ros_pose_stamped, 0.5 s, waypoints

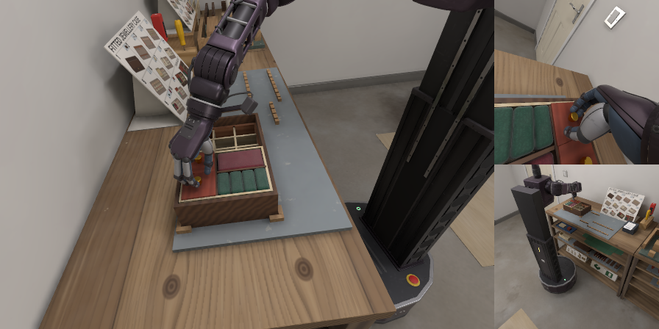R 620 71 971, 1 1 -100, 81 58 1, 24, tips 13 21 105, 20 58 105, 5 59 105, -8 34 55, -18 33 50. Base. Camera 600 443 1319, -15 -72 -68, -96 27 -7
pose: {position: {x: 0.6199, y: 0.0713, z: 0.9709}, orientation: {x: 0.458, y: 0.889, z: 0.005, w: 0.000}}
gripper: {position: 0.0244}
thumb: {thumb_x: 0.0126, thumb_y: 0.0212, thumb_z: 0.1046}
index: {index_x: 0.0202, index_y: 0.0578, index_z: 0.1054}
middle: {middle_x: 0.0053, middle_y: 0.0586, middle_z: 0.1053}
ring: {ring_x: -0.0080, ring_y: 0.0339, ring_z: 0.0553}
little: {little_x: -0.0179, little_y: 0.0327, little_z: 0.0499}
base: {forward: 0.0000, left: 0.0000, turn_left: 0.000}

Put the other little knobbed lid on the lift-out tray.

pose: {position: {x: 0.6309, y: 0.0784, z: 0.9707}, orientation: {x: 0.457, y: 0.889, z: 0.002, w: 0.001}}
gripper: {position: 0.0233}
thumb: {thumb_x: 0.0129, thumb_y: 0.0214, thumb_z: 0.1046}
index: {index_x: 0.0201, index_y: 0.0567, index_z: 0.1052}
middle: {middle_x: 0.0053, middle_y: 0.0567, middle_z: 0.1049}
ring: {ring_x: -0.0081, ring_y: 0.0340, ring_z: 0.0554}
little: {little_x: -0.0174, little_y: 0.0327, little_z: 0.0493}
base: {forward: 0.0000, left: 0.0002, turn_left: 0.000}
